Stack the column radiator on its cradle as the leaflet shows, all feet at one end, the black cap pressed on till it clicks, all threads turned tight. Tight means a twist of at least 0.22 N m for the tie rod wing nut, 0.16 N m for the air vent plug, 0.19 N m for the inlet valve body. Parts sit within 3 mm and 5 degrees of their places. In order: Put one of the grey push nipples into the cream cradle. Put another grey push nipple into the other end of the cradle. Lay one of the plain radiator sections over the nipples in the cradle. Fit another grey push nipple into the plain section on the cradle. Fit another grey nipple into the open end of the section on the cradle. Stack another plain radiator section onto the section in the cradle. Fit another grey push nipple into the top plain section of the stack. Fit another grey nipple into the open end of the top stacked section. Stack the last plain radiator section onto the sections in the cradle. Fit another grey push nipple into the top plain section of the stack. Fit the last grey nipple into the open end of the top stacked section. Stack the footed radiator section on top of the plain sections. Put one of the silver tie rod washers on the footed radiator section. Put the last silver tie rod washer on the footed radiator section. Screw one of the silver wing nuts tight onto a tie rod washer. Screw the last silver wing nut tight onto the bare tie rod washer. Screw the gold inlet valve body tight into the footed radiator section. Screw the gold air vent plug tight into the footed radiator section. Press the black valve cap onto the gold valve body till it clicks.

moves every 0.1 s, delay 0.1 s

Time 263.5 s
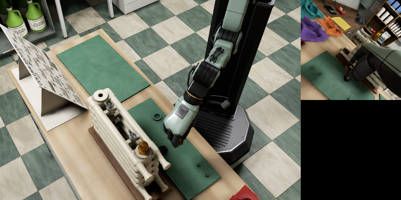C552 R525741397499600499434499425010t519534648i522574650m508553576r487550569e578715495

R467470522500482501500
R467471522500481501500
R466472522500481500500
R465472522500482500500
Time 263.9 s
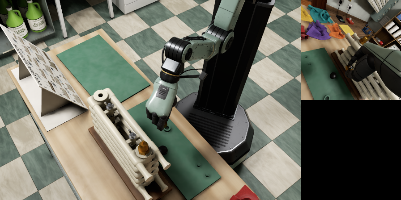C552 R510728406498600499458498409011t519534648i522574650m508554576r487552568e569713495

R465472521500482500500
R464473520500482500500t503518495i502480493r500500499
R463474519500482500500
R460476518500482500500
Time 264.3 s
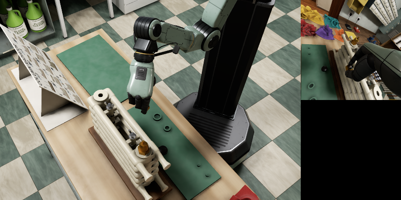C552 R495716415498600497485497401011t520534648i521574650m508554576r487552567e554707493

R458478517500482500500
R457481516500482500500
R457483514500482500500
R460489512501483500500
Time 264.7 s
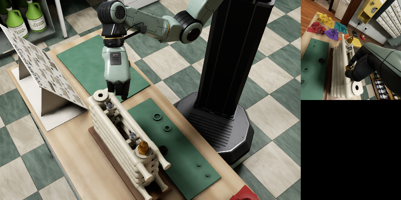C552 R474706423498600496516497401011t520534648i521574650m508554576r487552567e530692491

R464495510502484500500
R469502508502485500500
R474507508502486500500
R482513506502490500500
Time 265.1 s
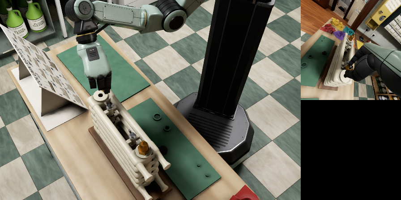C552 R460707427500600499539499408011t520534648i521574650m508554576r487552567e516677489

R491516503501495500500
R498513501501498501500
R500505501
hold
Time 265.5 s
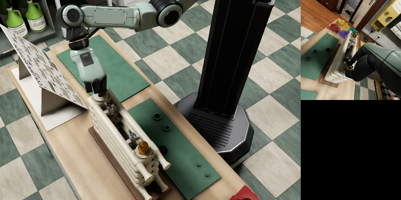C552 R457712428500600500544500410011t520534648i521574650m508554576r487552567e514674489

hold
R500500500
R500503499
R501505498
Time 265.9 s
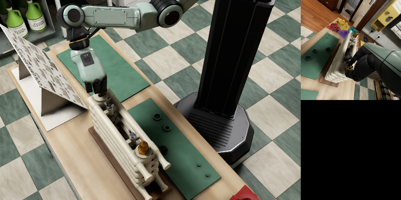C552 R457712428500600500544501410011t520534648i521574650m508554576r487552567e515675489

R502505498
R501505499
R500505500
R500505501499502500500
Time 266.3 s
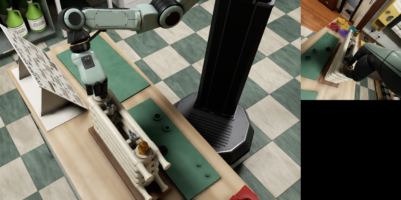C552 R457715428500600501544501410011t520534648i521574650m508554576r487552567e515675489

R500503500499514500500
R500502500500527500500
R500502500500535500500
R500502500500540500500
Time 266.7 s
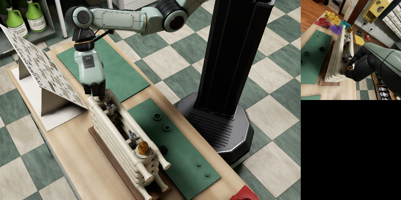C552 R457715427500600500511500401011t520534648i521574650m509554576r487552567e522685492

R500501500500542500500
R500501500500541500500
R500501500500541500500
R500501501501541500500t501517495
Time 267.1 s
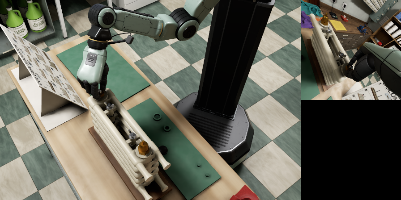C552 R457715428500600500458500409011t520534648i521574650m509554576r487552567e532695494

R500501500501540501500
R500501500501540501500
R500501501501540500500t502519495
R500501501500540500500
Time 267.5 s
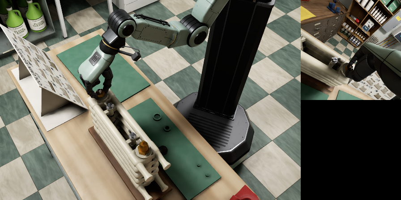C552 R457715428500600500413500450011t519533648i521573650m509554576r487552567e541700491

R501501500501540500500
R501501500501541500500
R501500500501538501500
R501498500501523501500
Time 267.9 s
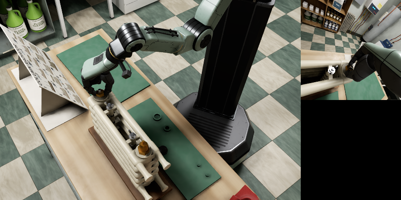C552 R457715428500600499401500514011t520533648i521573650m509554576r487552567e544697481

R500497500
R500497500
hold
hold
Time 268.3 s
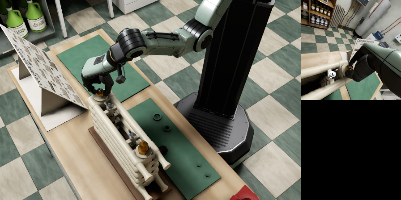C552 R457714428500600500402500521011t519533648i521573650m509554576r487552567e543696480

hold
R500495500
R500491500500499499500
R500492500500496500500
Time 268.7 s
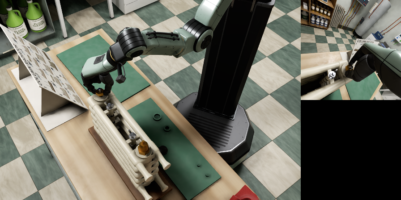C552 R457713428500600500402500520011t519533648i521573650m509554576r487552567e543695479

R500497500500492500500
R501500500500487500500
R501500500500484500500
R500499500500483500500
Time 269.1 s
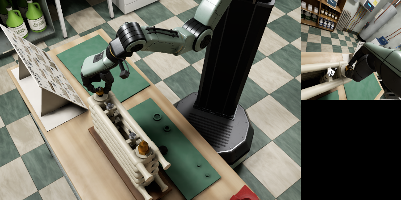C552 R457712428500600500400500505011t519533648i521573650m509554576r487552567e543696481

R500500501500482500500
R500500500500481500500
R501500500500481500500
R501499500499482500500
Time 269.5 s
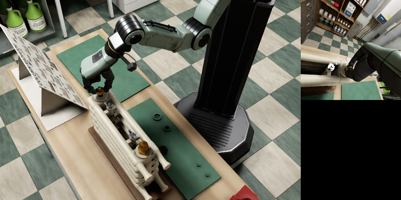C552 R457712428500600501403500478011t519533648i521573650m509554576r487552567e543698485

R501500500499482499500
R500500500499482500500
R500499500500482500500
R500499501500482500500
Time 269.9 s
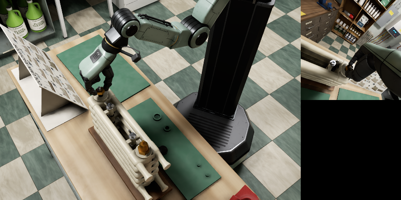C552 R457712428499600500413500451011t519533648i521573650m509554576r487552567e541699489

R500499500499482499500
R500500500500482499500
R500500500500481500500
R501500500499481500500
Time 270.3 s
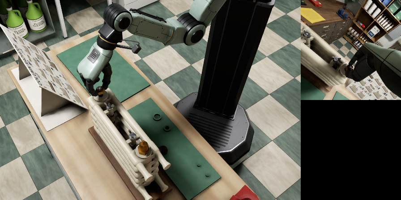C552 R457712428500600501430500429011t519533648i521573650m509554576r487552567e538698491

R501499500499482500500i504480493
R500499500500482500500
R500500500500482499500
R500500500500482499500
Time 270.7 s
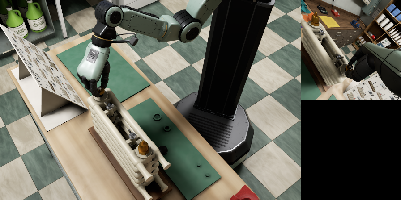C552 R457712428499600500453500412011t519533648i523573650m509554576r487552567e534696493

R500499500500482500500
R501499500500482500500
R500499500500482499500t504518495
R500500500499482499500
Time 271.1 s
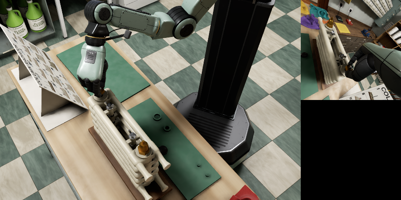C552 R457712428499600501479501402011t519533648i523573650m508554576r487552567e529692493

R500500500499481500500
R501500500500481500500
R501499500500482500500
R500499500500482500500
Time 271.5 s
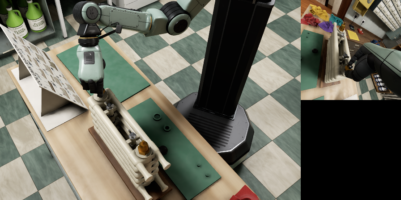C552 R457712428500600500508500400012t521533649i523573650m508554576r487552567e523686492

R500499500500482500500
R500499500500483499500
R500500500500485499500
R500499500500488500500
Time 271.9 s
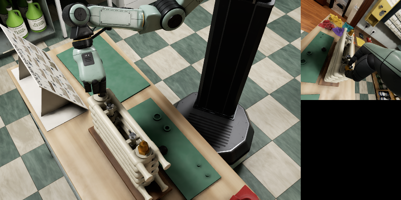C552 R457712428500600500534500406012t521533649i523573650m508554576r487552567e518679490

R501499500500491500500
hold
hold
hold
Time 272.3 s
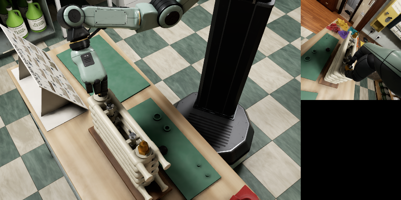C552 R458712428500600500544500410012t521533649i523573650m508554576r487552567e515675489

R499502499
R498505499
R499506499
R500505500
R501504500
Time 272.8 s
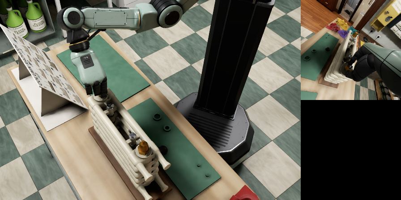C552 R457714427500600500543500410012t521533649i523573650m508554576r487552567e515675489

R500505500500502501500
R500503500500514501500
R500501500500527500500t502517496
R499501501501535500500t502519495
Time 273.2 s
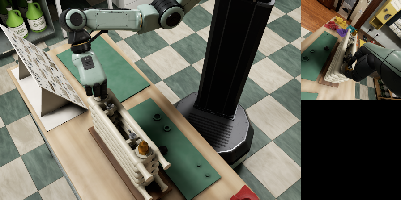C552 R457715427500600500535500406012t521532649i523572650m508554576r487552567e517678490

R499501501501539500500
R499501501500541500500t501521494
R499500501500541501500
R499500501500541501500
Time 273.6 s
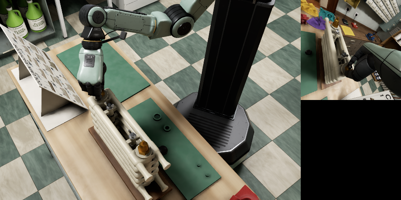C552 R457715427500600500479500402010t520533649i523571650m508554576r487552567e528692494

R499500501500541500500
R500500501501540500500
R500500501501539501500
R500501502501539501500
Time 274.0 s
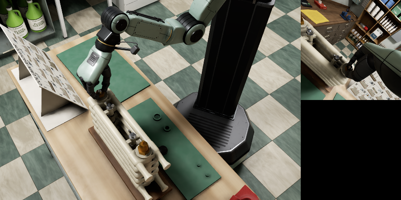C552 R456715428501600500426500433012t519533649i523572650m508554576r487552567e539699492

R500500502501539500500
R500500502501539500500
R500501501501540500500
R501500501501537500500t504520495
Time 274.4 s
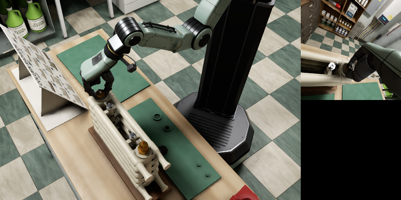C552 R456715428500600499401500486012t519533649i523572650m508554576r487552567e544699486

R501498501501522500500
R500496500
hold
R501496501
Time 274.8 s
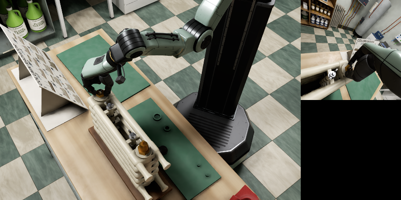C552 R456715428500600500402500521012t519532649i523572650m508554576r487552567e543696480

R501496501500500500500
hold
R500497500t502515497i501487496
R500498500t501504499i500496499
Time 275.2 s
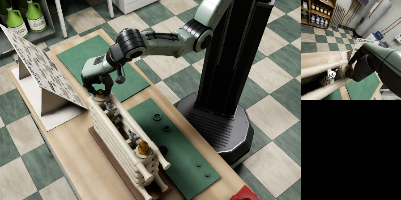C552 R456715429500600500402500521012t520532649i523572650m508554576r487552567e543696480

R501498500t501500500i500501500
R503498497
R507498497500498499500t500499500i500501500
R512499506500489499500
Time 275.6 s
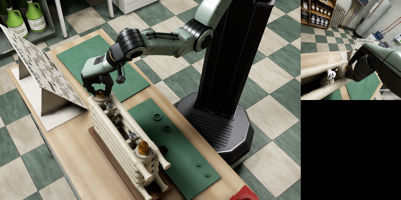C552 R457714428500600500402500521015t520531649i523575651m508554576r487552567e543695479

R517501514500480500500t500496500i500499499
R519501517500477500500t500494500i499502498m500499504r500498504
R520501513500477499500t500496499i498499497m500499507r500498506
R521501508500478499500t500499499m500500507r500499506
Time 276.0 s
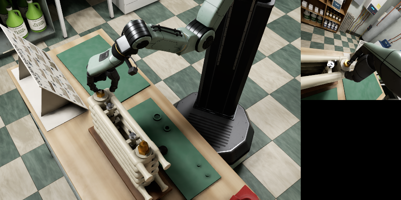C552 R461714432500600500400500497024t520528649i521588651m508554577r487551568e548702486

R521502502500479500500t500501500m499500507r500499507
R516502492500481500500i500496499m499499506r500499506
R507501485500482499500r500499505
R494500485500483499500i500500501
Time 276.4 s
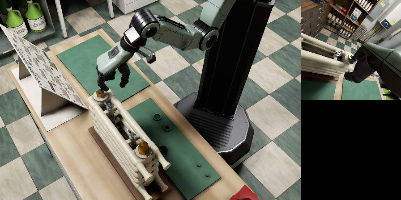C552 R470714433499600500406499466023t520527649i520585649m508553586r487549577e552706493

R484500489500485499500m500500502
R481500494500486500500
R481500499500487500500i499505501
R481500505499488500500i498506501
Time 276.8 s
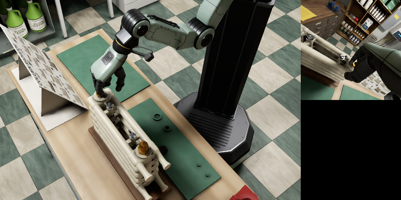C552 R466714428500600501417500444020t520527649i521580649m508552589r487549579e546703491

R482500511499489500500i498506501
R485500517500491500500i498504501
R491500519500491500500i498500500
R499501519500491500500i499497500
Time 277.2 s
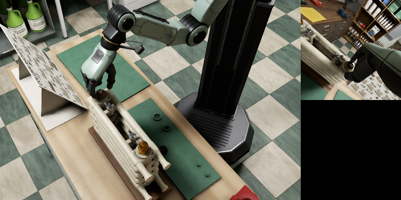C552 R459714431500600501428500431025t520527649i520589651m508552589r487549579e540700494

R505501518500492500500
R512501517500493500500i500494499
R518501514500493499500i500492499
R522501502500493499500i501491498
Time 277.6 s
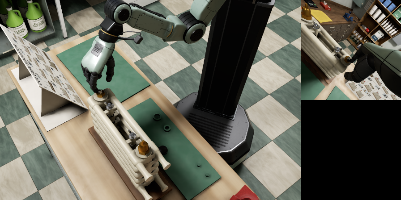C552 R459714439499600500437500422026t520527649i519591651m508552589r487549579e540702499

R520500489500494499500i500494499
R507500481501495499500i500499500
R495501479501495500500i500501500
R488501483500495500500i500502500
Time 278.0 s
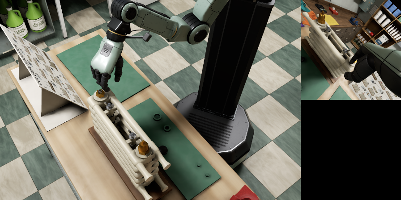C552 R467714436500600500444500417021t520527649i520583650m508552589r487549579e542703498

R485500489499496500500
R482499496499497500500i498506501
R481499503500497500500i498506501
R482499511500498500500i498504501
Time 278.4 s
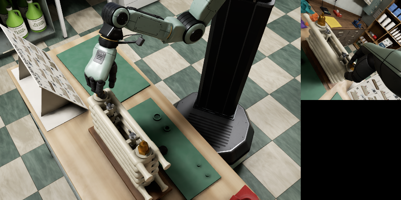C552 R462714429500600500451500413022t520527649i521584650m508552589r487549579e537699495

R486500516500498500500
R494500518i499497500
R503500519500499501500i499495499
R511500519500498501500i500494499
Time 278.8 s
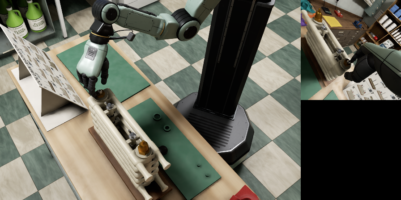C552 R456714435500600500454501411025t520527649i519591651m508552589r487549579e534697497

R517500517i500492499
R523500505500498499500i500492499
R523500492i500494499
R512500481i500499500
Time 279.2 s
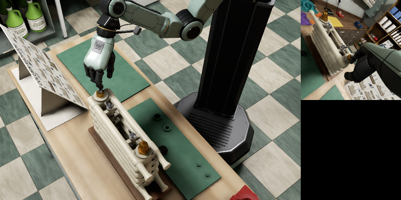C552 R462714441499600500456500410022t520527649i520584650m508552589r487549579e538702501

R499501477i500501500
R491500480500499500500i500502500
R486500487500499500500
R483499494i498506501
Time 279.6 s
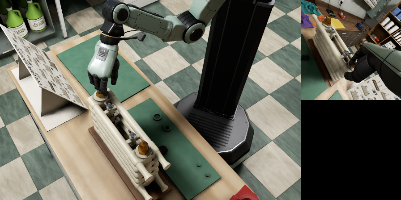C552 R464714432500600501457501410020t520527649i521580649m508552589r487549579e538700497

R481499501i498508501
R481501509i498505500
R486501514i498501500
R494500518i499498500
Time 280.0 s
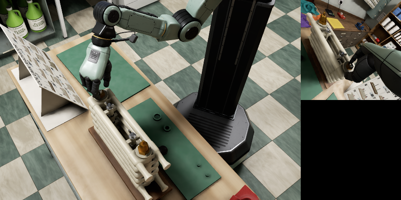C552 R457714432500600501458501409025t520527649i520590650m508552589r487549579e533696496

R502499519i499496500
R511500520500499500500i500493499
R517500517500499500500i500492499
R523500504i500491499
